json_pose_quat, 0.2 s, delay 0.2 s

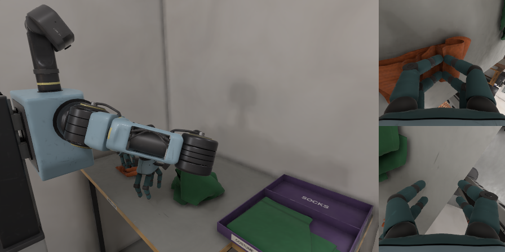R 289 -139 116, 0 0 -100, -91 -42 0, 59, tips 19 -38 131, 19 37 131, -19 37 131, -19 -37 131. L 419 257 27, -4 -57 -82, -5 -82 57, 0, tips 18 10 129, 19 -6 128, -19 -5 128, -19 6 128. Base. Camera -105 -785 574, 66 70 -27, 72 -69 -3
{"right": {"position": [0.289, -0.139, 0.116], "rotation": [0.002, -0.842, 0.539, 0.001], "gripper": 0.059, "thumb": [0.019, -0.038, 0.131], "index": [0.019, 0.037, 0.131], "middle": [-0.019, 0.037, 0.131], "ring": [-0.019, -0.037, 0.131]}, "left": {"position": [0.419, 0.257, 0.027], "rotation": [0.299, 0.954, -0.028, -0.010], "gripper": 0.000, "thumb": [0.018, 0.010, 0.129], "index": [0.019, -0.006, 0.128], "middle": [-0.019, -0.005, 0.128], "ring": [-0.019, 0.006, 0.128]}, "base": [0.000, 0.000, 0.000]}

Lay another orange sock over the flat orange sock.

{"right": {"position": [0.288, -0.139, 0.116], "thumb": [0.019, -0.037, 0.131], "index": [0.019, 0.038, 0.131]}, "left": {"position": [0.419, 0.255, 0.034], "thumb": [0.018, 0.005, 0.127], "index": [0.019, 0.002, 0.125], "middle": [-0.019, 0.003, 0.125], "ring": [-0.019, -0.002, 0.125]}}
